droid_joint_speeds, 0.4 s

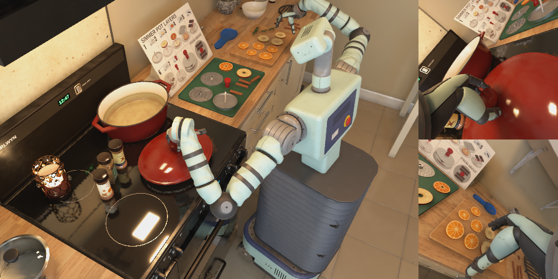R joints 27 92 12 103 115 -98 51, 482 -446 1091, 0 0 -100, 100 0 0, 81, tips 13 -10 103, 18 89 104, 3 90 105. L joints 5 62 39 122 117 -116 40, 393 435 995, 0 0 -100, -96 28 0, 22, tips 14 -19 103, 21 -57 104, 2 -50 103. Torso joints 203. Base. Camera -320 1067 1996, 46 -53 -71, -75 -66 1

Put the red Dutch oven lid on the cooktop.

[0.02, 0.00, -0.03, 0.00, -0.01, 0.01, 0.00, 0.00, 0.000, 0.000, 0.000, 0.000, 0.000, 0.000, 0.000, 0.000, 0.000, -0.05, -0.21, -0.07, 0.03, -0.22, 0.06, -0.16, 0.91, -0.004, 0.039, 0.021, 0.003, -0.019, 0.008, -0.001, -0.016, 0.010, 0.001, 0.000, 0.000, 0.000]
